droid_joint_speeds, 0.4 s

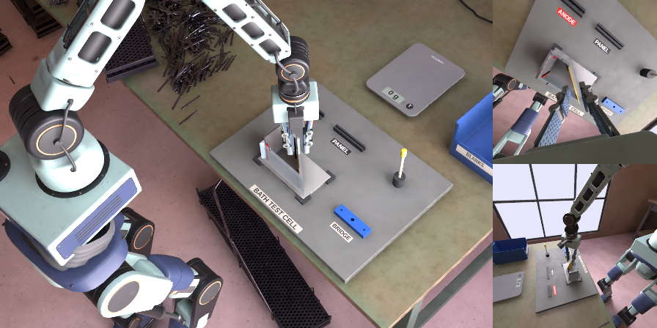R joints 19 42 -16 109 21 31 -90, 429 -249 137, 1 -1 -100, 66 -75 1, 24. Torso joints 375. Camera -216 -786 1290, 38 43 -82, 64 -76 -9

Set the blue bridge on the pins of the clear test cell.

[0.27, 0.12, -0.22, -0.38, 0.15, 0.34, 0.33, 0.46, 0.000]
